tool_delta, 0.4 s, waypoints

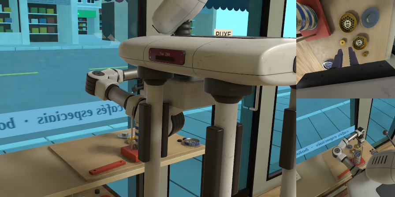R 12 421 1567, 0 100 -1, -58 1 81, 20. Base. Camera 583, 0 21 98, 100 -1 0

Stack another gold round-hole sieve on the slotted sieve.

R462531591499499500500 B500500500
